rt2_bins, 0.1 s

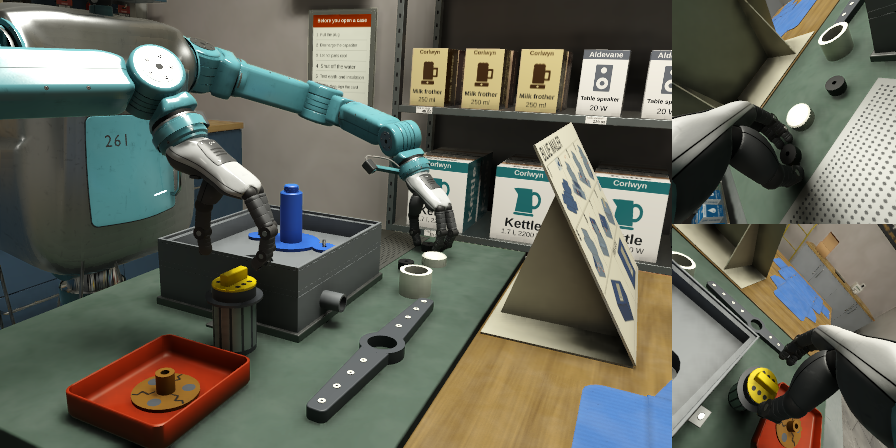R 516 -200 131, 0 0 -100, 100 1 0, 68, tips 15 5 124, 23 88 126, 6 88 125. L 595 313 22, 0 0 -100, -94 34 0, 37, tips 15 -21 124, 24 -72 125, 6 -73 125. Base. Camera 932 -725 348, -45 85 -26, 88 47 3

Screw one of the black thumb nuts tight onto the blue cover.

0 128 128 128 128 128 128 75 128 128 128 128 128 128 128 128 128 128 128 128 128 128 128 163 128 126 128 128 130 128 128 130 128 128 128 128
